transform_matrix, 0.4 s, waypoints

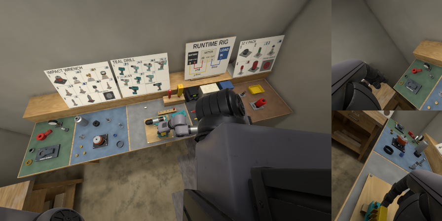R 215 -301 895, 0 0 -100, 99 14 0, 19, tips 14 23 124, 22 69 126, 5 45 63, -12 43 56, -28 40 51. L 621 -50 1498, 0 0 -100, -100 0 0, 96, tips 15 12 123, 26 -105 124, 5 -106 125, -16 -106 122, -40 -102 103. Base. Head -83 62. Camera 168 -63 1723, 6 -46 -89, -99 -12 0
right matrix: -0.142 0.990 0.001 0.215 0.990 0.142 0.001 -0.301 0.001 0.001 -1.000 0.895; gripper: 0.019; thumb: 0.014 0.023 0.124; index: 0.022 0.069 0.126; middle: 0.005 0.045 0.063; ring: -0.012 0.043 0.056; little: -0.028 0.040 0.051
left matrix: 0.000 -1.000 0.000 0.621 -1.000 0.000 0.000 -0.050 0.000 0.000 -1.000 1.498; gripper: 0.096; thumb: 0.015 0.012 0.123; index: 0.026 -0.105 0.124; middle: 0.005 -0.106 0.125; ring: -0.016 -0.106 0.122; little: -0.040 -0.102 0.103
base: 0.000 0.000 0.000
head: -1.449 1.088

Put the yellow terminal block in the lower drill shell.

right matrix: -0.158 0.987 0.000 0.215 0.987 0.158 -0.005 -0.301 -0.005 0.000 -1.000 0.887; gripper: 0.004; thumb: 0.019 0.045 0.118; index: 0.020 0.047 0.118; ring: -0.012 0.042 0.056; little: -0.027 0.040 0.051
left matrix: 0.000 -1.000 0.000 0.621 -1.000 0.000 0.000 -0.049 0.000 0.000 -1.000 1.497
